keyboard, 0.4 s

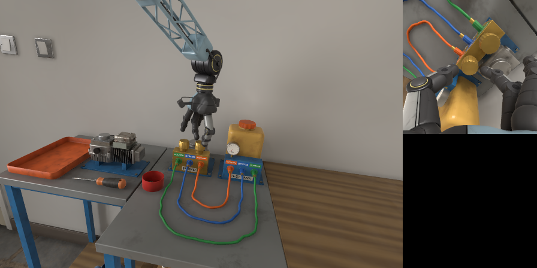R 21 302 760, 0 100 -1, -45 1 90, 44, tips 0 -35 175, 30 109 169, 0 32 177, -30 110 169. Camera 457, 3 35 94, 100 -8 0

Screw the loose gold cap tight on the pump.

> r2 s1 q40 thumb 0 1 2 index 0 10 -8 ring 0 8 -6
